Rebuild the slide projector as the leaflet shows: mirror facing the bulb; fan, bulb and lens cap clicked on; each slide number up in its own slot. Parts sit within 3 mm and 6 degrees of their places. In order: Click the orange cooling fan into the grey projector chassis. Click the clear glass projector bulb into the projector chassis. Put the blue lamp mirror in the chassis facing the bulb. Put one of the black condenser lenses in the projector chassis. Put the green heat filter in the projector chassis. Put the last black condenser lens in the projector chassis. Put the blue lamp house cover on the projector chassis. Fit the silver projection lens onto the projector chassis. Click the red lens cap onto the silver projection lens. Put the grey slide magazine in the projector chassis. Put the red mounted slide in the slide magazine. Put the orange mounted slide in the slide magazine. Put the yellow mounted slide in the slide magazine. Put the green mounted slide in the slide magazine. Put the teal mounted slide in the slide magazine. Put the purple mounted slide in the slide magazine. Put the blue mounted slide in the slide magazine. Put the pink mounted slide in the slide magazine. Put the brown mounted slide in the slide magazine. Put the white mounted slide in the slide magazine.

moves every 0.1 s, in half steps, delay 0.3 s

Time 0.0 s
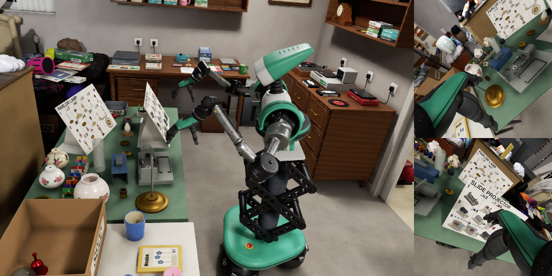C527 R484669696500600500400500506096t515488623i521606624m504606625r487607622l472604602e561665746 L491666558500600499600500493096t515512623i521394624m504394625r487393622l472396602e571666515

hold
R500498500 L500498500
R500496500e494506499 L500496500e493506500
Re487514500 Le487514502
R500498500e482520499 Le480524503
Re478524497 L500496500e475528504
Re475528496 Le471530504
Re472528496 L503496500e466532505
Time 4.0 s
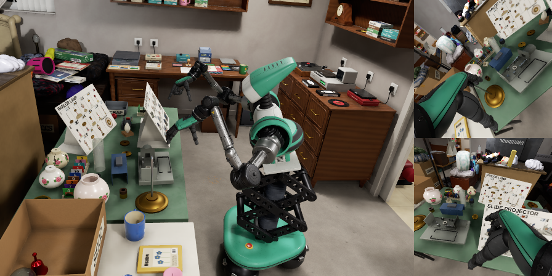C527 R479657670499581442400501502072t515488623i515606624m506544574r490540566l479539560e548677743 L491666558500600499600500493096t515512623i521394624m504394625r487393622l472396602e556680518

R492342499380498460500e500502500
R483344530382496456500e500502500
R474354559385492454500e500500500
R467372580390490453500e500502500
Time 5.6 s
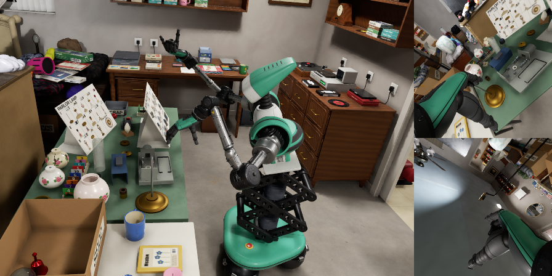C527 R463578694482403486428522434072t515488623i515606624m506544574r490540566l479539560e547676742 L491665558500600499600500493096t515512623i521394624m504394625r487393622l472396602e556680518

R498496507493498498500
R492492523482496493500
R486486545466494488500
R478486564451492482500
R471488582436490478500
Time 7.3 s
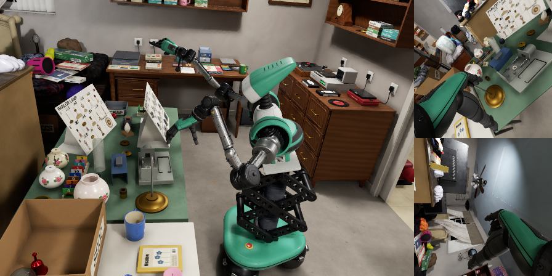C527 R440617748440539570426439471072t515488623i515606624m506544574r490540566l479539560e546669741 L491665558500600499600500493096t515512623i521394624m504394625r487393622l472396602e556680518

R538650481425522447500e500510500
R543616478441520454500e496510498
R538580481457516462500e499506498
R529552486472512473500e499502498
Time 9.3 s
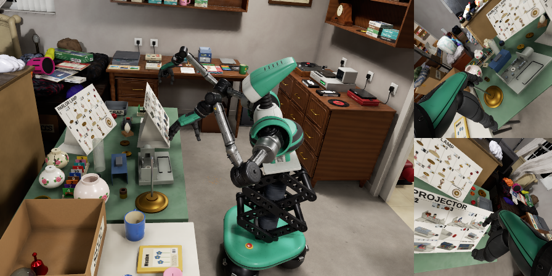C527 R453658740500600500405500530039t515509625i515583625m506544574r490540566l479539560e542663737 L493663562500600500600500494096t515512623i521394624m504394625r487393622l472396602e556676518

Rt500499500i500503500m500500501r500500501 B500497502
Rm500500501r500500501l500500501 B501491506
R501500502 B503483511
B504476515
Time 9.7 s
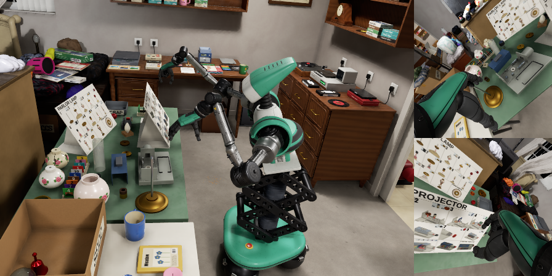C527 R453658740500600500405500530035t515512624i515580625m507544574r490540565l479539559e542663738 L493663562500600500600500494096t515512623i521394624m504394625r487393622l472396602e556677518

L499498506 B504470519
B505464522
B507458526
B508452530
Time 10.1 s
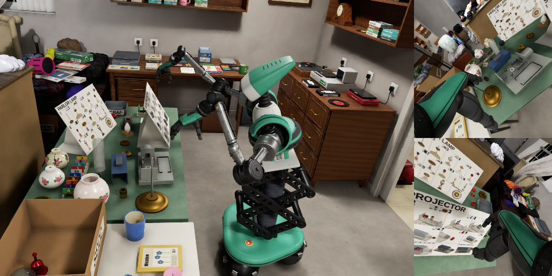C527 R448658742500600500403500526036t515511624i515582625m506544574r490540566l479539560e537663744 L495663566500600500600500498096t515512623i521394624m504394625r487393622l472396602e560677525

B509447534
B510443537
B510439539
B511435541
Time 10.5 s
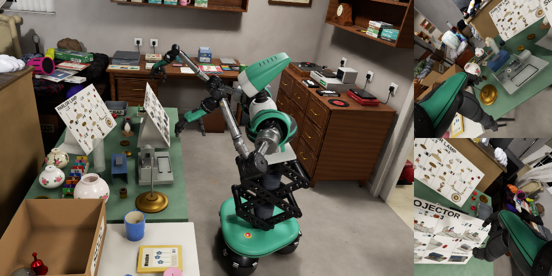C527 R437658747500600500401500517036t515511624i515582625m506544574r490540566l479539560e526663756 L499663575500600500600500507096t515512623i521394624m504394625r487393622l472396602e567677540

B512432543
B513429545
B513428546
B513427547
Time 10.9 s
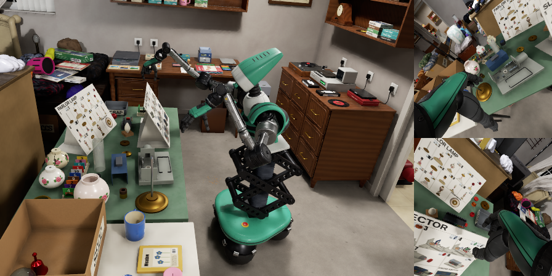C527 R424658751500600500400500507036t515511624i515582625m506544574r490540566l479539560e513663768 L504662587499600500598501517096t515512623i521394624m504394625r487393622l472396602e574677556

B512427546
B512427546
B513428546
B513430545
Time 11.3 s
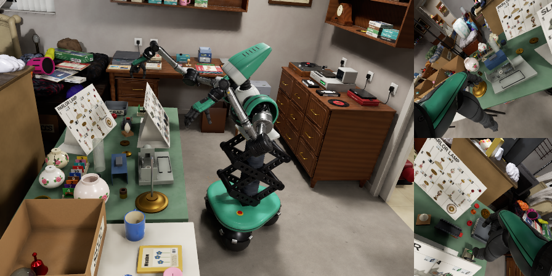C527 R403658755500600500400500491036t515511624i515582625m506544574r490540566l479539560e486663786 L507662605500600500595500532096t515512623i521394624m504394625r487393622l472396602e582677588

B512432543
B511435541
B510439539
B509443536
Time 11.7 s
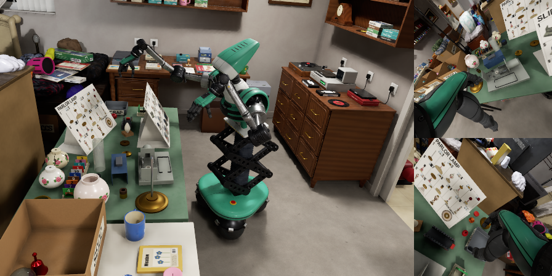C527 R384659755500600500402500478036t515511624i515582625m506544574r490540566l479539560e463663797 L507663621500600500590500545096t515512623i521394624m504394625r487393622l472396602e584677614

B509448533
B508453530
B507458526
B505464523
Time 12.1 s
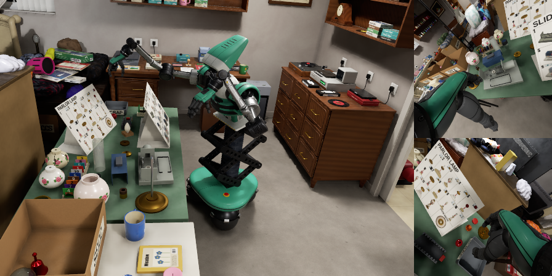C527 R371658754500600500405500469036t515511624i515582625m506544574r490540566l479539560e448663803 L507662632500600500585501553096t515512623i521394624m504394625r487393622l472396602e584677630

B504471519
B503478514
L503500498 B503484510
B501491506
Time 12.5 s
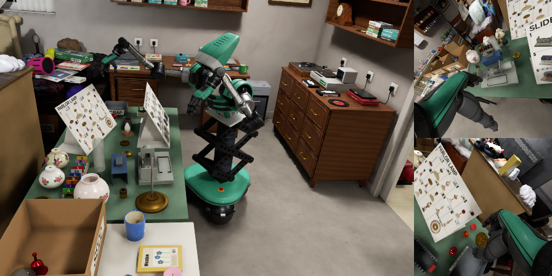C527 R360659752500600500408500461036t515511624i515582625m506544574r490540566l479539560e430663808 L505662642500600499580500560096t515512623i521394624m504394625r487393622l472396602e582677648

hold
hold
hold
hold
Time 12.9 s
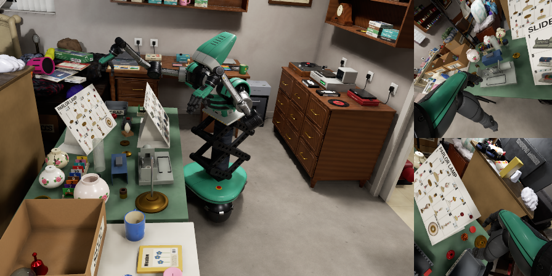C527 R357659751500600500409500460036t515511624i515582625m506544574r490540566l479539560e426663808 L505662644500600500579500561096t515512623i521394624m504394625r487393622l472396602e581677652

hold
hold
hold
hold
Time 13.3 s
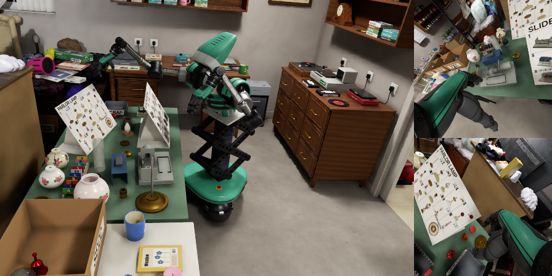C527 R358658751500600500409500460036t515511624i515582625m506544574r490540566l479539560e427663808 L505662644500600500579500561096t515512623i521394624m504394625r487393622l472396602e581677652

R494520505
R483544508
R474572512500502500500
R468592514
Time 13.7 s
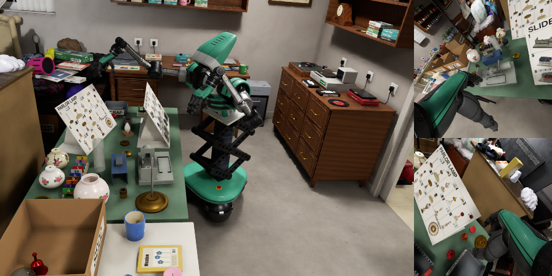C527 R358659751500600500409500460036t515511624i515582625m506544574r490540566l479539560e427663808 L505662644500600500579500561096t515512623i521394624m504394625r487393622l472396602e581676652

R464604515500504500500
R464606512500504500500
R464606509500506500500
R465606506498506501500
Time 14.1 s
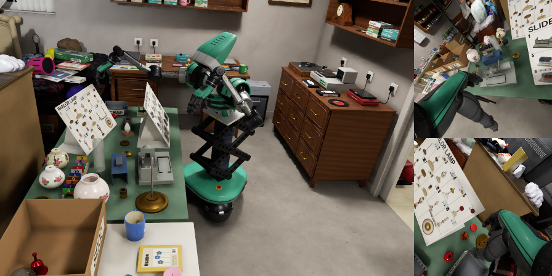C527 R351678754500600501408500461036t515511624i515582625m506544574r490540566l479539560e427673813 L505662644500600500579500561096t515512623i521394624m504394625r487393622l472396602e581677652

R464606502
R462604499500504500500
R463596498501506502500e503518480
R468584497500506503500
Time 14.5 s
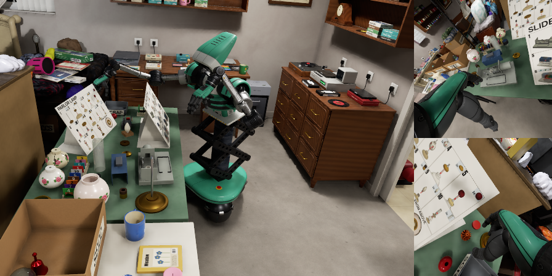C527 R343701755500600500407500464036t515511624i515582625m506544574r490540566l479539560e428682814 L505662644500600500579500561096t515512623i521394624m504394625r487393622l472396602e581677652

R476562498500504503500
R484542499500504500500
R492518499
R497504500
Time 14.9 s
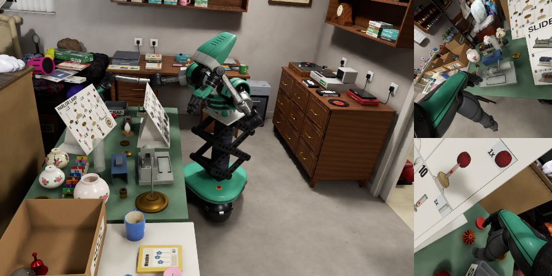C527 R336718755500600500405500468036t515511624i515582625m506544574r490540566l479539560e428684810 L505662644500600500579500561096t515512623i521394624m504394625r487393622l472396602e581677652

R500498500500500503500
hold
hold
hold
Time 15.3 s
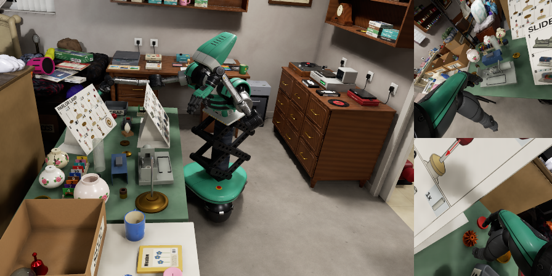C527 R335721754500600500405500469036t515511624i515582625m506544574r490540566l479539560e429685808 L505662644500600500579500561096t515512623i521394624m504394625r487393622l472396602e581677652

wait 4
R500498500
hold
hold
R501498502
R500500500
R499514496
R500530490497500500500
R501544494
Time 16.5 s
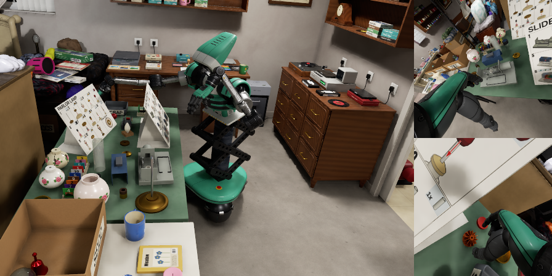C527 R335721755500600500405500469036t515511624i515582625m506544574r490540566l479539560e429685808 L505662644500600500579500561096t515512623i521394624m504394625r487393622l472396602e581677652

R500546497
R500540500
R501526502
R501512502
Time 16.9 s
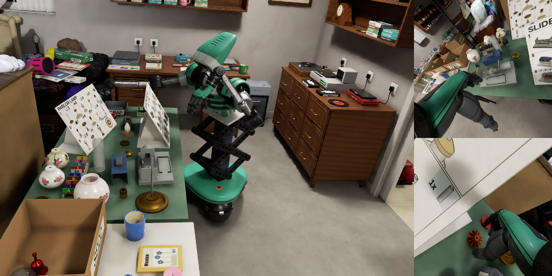C527 R335728753500600499405500469036t515511624i515582625m506544574r490540566l479539560e429687807 L505662644500600500579500561096t515512623i521394624m504394625r487393622l472396602e581677652

hold
R500500500
Rt500504500i500497500
Rt500506500i500495500
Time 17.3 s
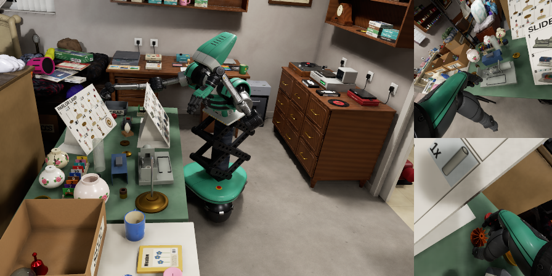C527 R335733753500600499405500469036t515511624i515582625m506544574r490540566l479539560e430689806 L505662644500600500579500561096t515512623i521394624m504394625r487393622l472396602e581677652

hold
Rt500504500i500495500
Rt500504500i500495500
hold
Rt500504499i500496499
Rt501516497i501485497m500500497r500500498l500500498
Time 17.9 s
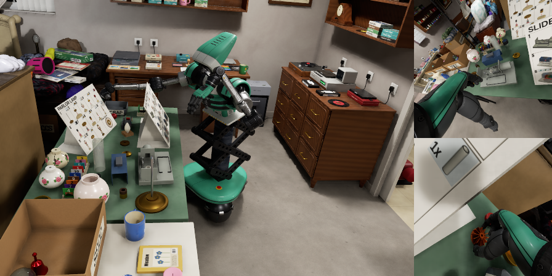C527 R335733753500600499405500469028t515517625i515576625m506544574r490540566l479539560e430689806 L505662644500600500579500561096t515512623i521394624m504394625r487393622l472396602e581677652

Rt502526493i503475493r500500497l501500497
Rt502529492i503472492m500500497
Rt502530491i504471491m500500497r500500497l501501497
Rt502529492m500500497r500500497
Rm500500497r500500497l500500498
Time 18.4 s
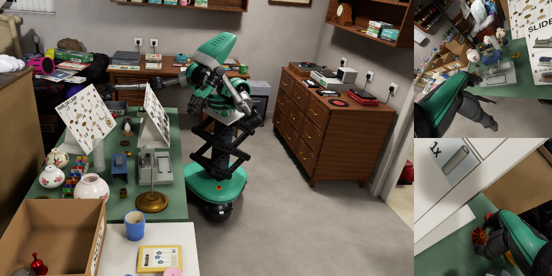C527 R335733753500600499405500469024t515520624i515574625m506544571r490540564l479539557e430689806 L505662644500600500579500561096t515512623i521394624m504394625r487393622l472396602e581677652

Ri503470491m500500497r500500497l500500498
hold
R500496500i503471491m500500497r500501497l500501498
R500478500
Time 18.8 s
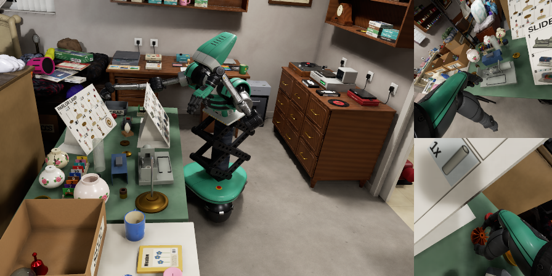C527 R335733753500600499405500469024t515520624i516574625m506544568r490540560l479540554e430689806 L505662644500600500579500561096t515512623i521394624m504394625r487393622l472396602e581677652

R503454500t503530491m500500497l500501498
R510424503m500501498r499501499
R516402505
R523390508
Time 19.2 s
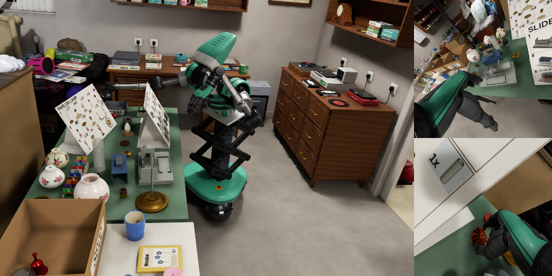C527 R335729753500600499405499469024t515520624i514574625m506544564r491541557l479541552e430688807 L505662644500600500579500561096t515512623i521394624m504394625r487393622l472396602e581677652

R526390508r500501499l500501500e494466525
R529390508
R527390510
R526390508
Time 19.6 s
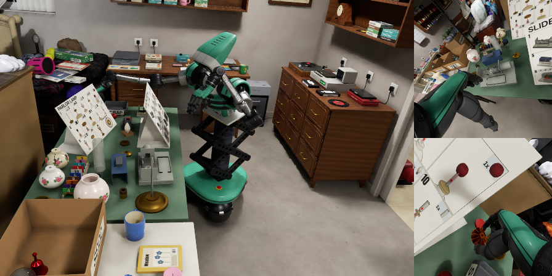C527 R339707754499600499405499469024t515520624i514574625m506545563r490542557l478541551e428683812 L505662644500600500579500561096t515512623i521394624m504394625r487393622l472396602e581677652

R526388508
R525388506
R525390506
R523398508500502500500
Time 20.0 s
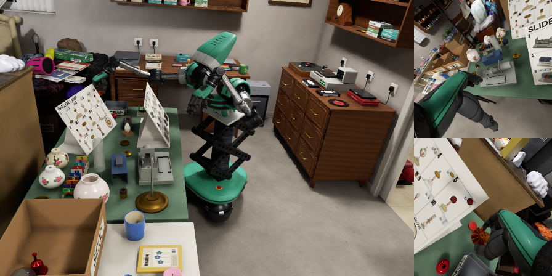C527 R345684756499600499405499469024t515520624i514574625m506545563r490542556l478542551e427675813 L505662644500600500579500561096t515512623i521394624m504394625r487393622l472396602e581677652

R522410506
R515432504
R510456503
R504480502
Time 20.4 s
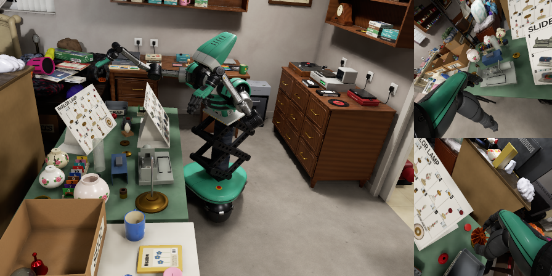C527 R350663758499600499405499470024t515520624i514574625m506545563r490542556l478542551e426665810 L505662644500600500579500561096t515512623i521394624m504394625r487393622l472396602e581677652

R501494502
hold
hold
B501501500
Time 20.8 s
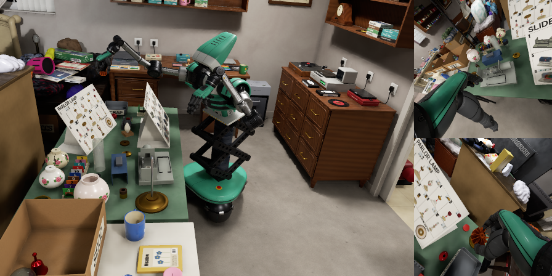C527 R351657758500600499405499470024t515520624i514574625m506545563r490542556l478542551e427661808 L505662644500600500579500561096t515512623i521394624m504394625r487393622l472396602e581677652

B502506500
B505513500
B508520500
B511526500
B513532500
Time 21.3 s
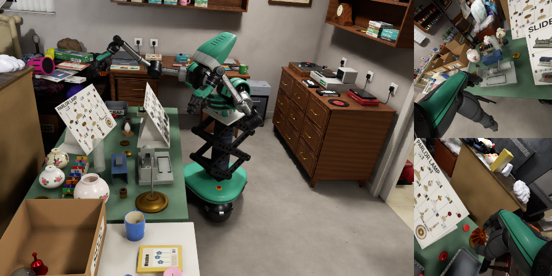C527 R351657757500600499405499470024t515520624i514574625m506545563r490542556l478542551e428661806 L505662643500600499579500561096t515512623i521394624m504394625r487393622l472396602e582677649

B516538500
B518544500
B520549500
B522554500
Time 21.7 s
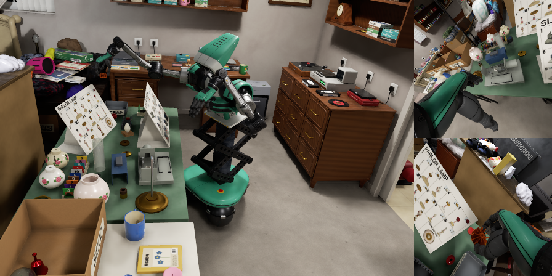C527 R355657744500600499405499470024t515520624i514574625m506545563r490542556l478542551e431661792 L509662630500600499579500561096t515512623i521394624m504394625r487393622l472396602e586677636

B524558500
B525561500
B526564500
Rt502529491r500501499 B527566500
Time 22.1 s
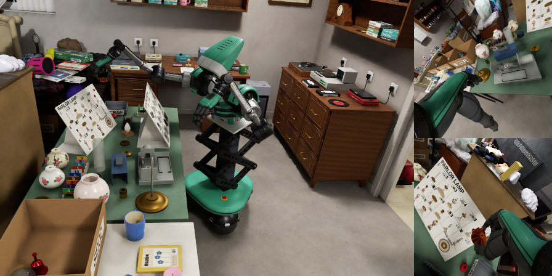C527 R361657722500600499405499470024t515520624i514574625m506545563r490542556l478542551e438661768 L515662607500600499579501561096t515512623i521394624m504394625r487393622l472396602e592677612

B528568500
B528569500
B528569500
B528567500
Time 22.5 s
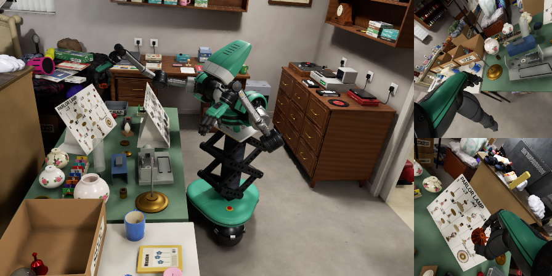C527 R369657693500600499405499470024t515520624i514574625m506545563r490543556l478542551e446661739 L523662579500600500579500561096t515512623i521394624m504394625r487393622l472396602e600677583

B527566500
B526564500
B525562500
B524558500
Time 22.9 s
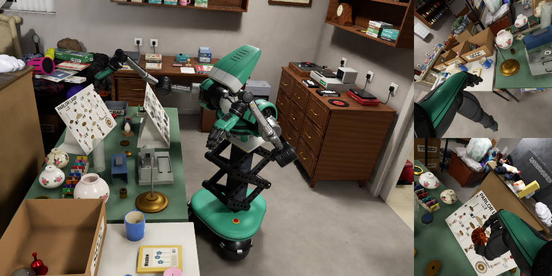C527 R377657663499600499405499470024t514520624i514574625m506545563r490543556l478542551e454661709 L531662548500600500579500561096t515512623i521394624m504394625r487393622l472396602e608677553

B523554500
B521550500
B518545500
B516539500
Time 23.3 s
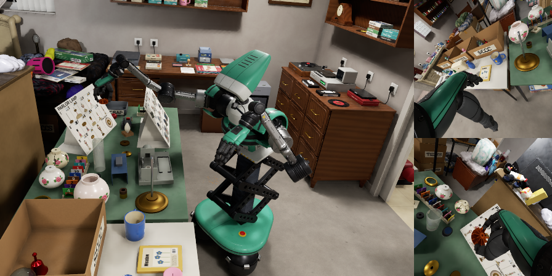C527 R384657639499600499405499470024t514520624i514574625m506545563r490543556l478542551e459661689 L538663524500600500579500561096t515512623i521394624m504394625r487393622l472396602e614677533

B514533500
B511527500
B508520500
B505513500
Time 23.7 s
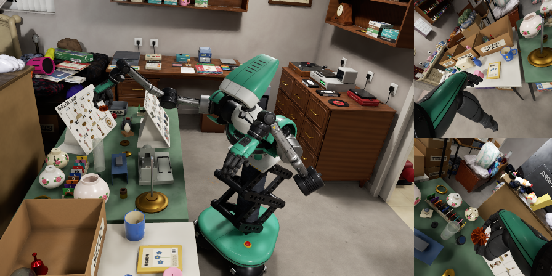C527 R390657617499600499405499470024t514520624i514574625m506545563r490543556l478542551e466661665 L544663502500600500579500561096t515512623i521394624m504394625r487393622l472396602e620677509

B503507500
hold
hold
hold
